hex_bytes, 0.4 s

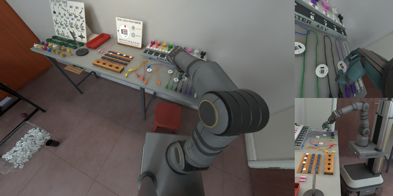R 229 437 443, 2 100 0, 94 -2 34, 17, tips 14 19 90, 14 59 92, 5 38 52. Base. Camera 479, 0 83 56, 100 0 0

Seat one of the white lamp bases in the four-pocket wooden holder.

8F44287E48058301A2FB1800800800800800800800800800800800800
